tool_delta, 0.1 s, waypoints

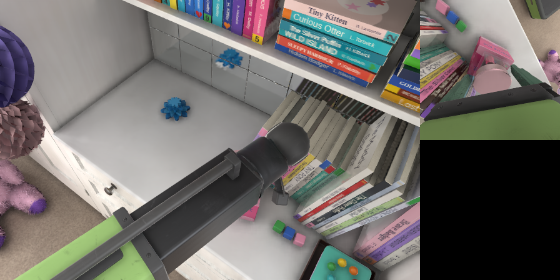R 98 646 389, -15 94 31, -90 0 -43, 110. Camera 816, 1 79 61, 100 -1 0

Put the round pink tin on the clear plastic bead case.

R540495486500500500500
